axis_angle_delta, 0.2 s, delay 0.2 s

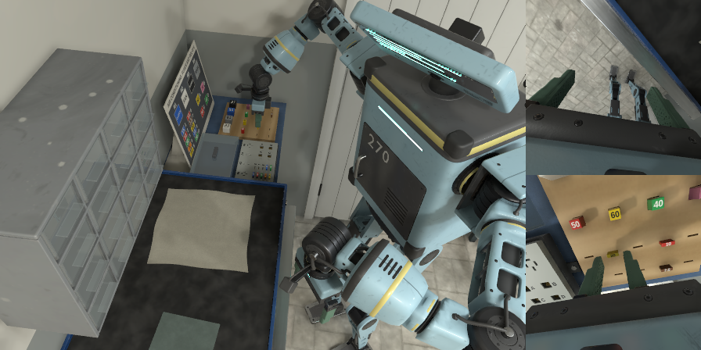R 174 -621 36, -1 1 -100, -50 -86 0, 31. L 415 207 251, 0 0 -100, 0 -100 0, 110. Base. Camera 727 544 1098, -31 -61 -73, -91 41 5

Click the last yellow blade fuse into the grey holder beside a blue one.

right position: 0.0 0.0 -0.6; rotation: -0.74 0.51 0.44 0.1
left position: 0.0 0.0 0.0
base: 0.0 0.0 0.0
